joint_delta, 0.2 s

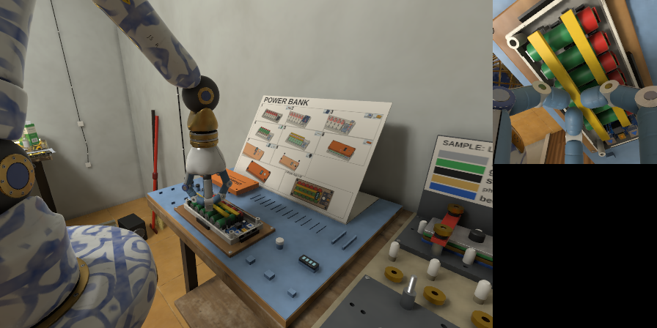R joints -66 23 -51 130 29 38 45, 374 121 905, 0 -1 -100, 64 -77 1, 12, tips 0 -14 132, 13 7 132, -11 5 132. Torso joints 529. Base. Camera 197 -349 1184, 48 81 -33, 86 -51 -1

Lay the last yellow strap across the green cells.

R503502502499502500498488t500502499i495497498m503501499 B500500500
